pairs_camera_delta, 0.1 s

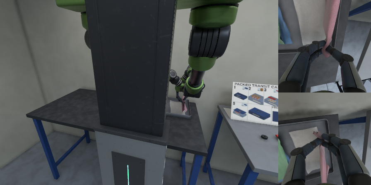R 439 -6 1210, 27 83 49, 92 -7 -38, 0, tips 0 -16 144, 12 0 145, -12 -3 145. L 351 60 1048, 23 86 45, 93 -6 -36, 0, tips 0 9 146, 12 -5 147, -12 -5 147. Base. Camera 577, 1 -93 -38

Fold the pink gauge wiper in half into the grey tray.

R: position x=+9 y=+8 z=-2 thumb thumb_x=+0 thumb_y=+2 thumb_z=+0 index index_x=+0 index_y=+0 index_z=+0 middle middle_x=+0 middle_y=-3 middle_z=-1 | L: position x=+2 y=+9 z=+3 thumb thumb_x=+0 thumb_y=-9 thumb_z=-3 index index_x=+0 index_y=+7 index_z=-3 middle middle_x=+0 middle_y=+7 middle_z=-3 | base forward=+0 left=+0 turn_left=+0.0
